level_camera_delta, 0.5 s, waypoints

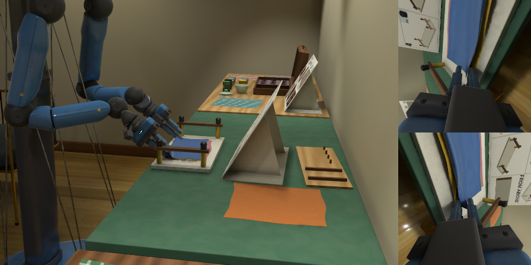R -106 492 1600, 76 64 -9, 64 -77 -8, 16. L -77 493 1833, 76 64 -9, -63 77 8, 16. Base. Camera 1338, 0 26 97, 100 -2 0

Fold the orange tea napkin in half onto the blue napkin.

R477466507500501503500 L476466500500500503500 B500500500
